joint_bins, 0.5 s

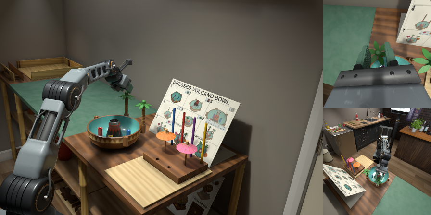R joints -15 36 58 -20 40 -152, 733 136 233, 75 -3 -66, -5 -100 -1, 36. Torso joints 406. Base. Camera -345 -635 668, 82 43 -37, 49 -87 6

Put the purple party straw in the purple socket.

145 89 167 132 127 123 88 128 128 128 128
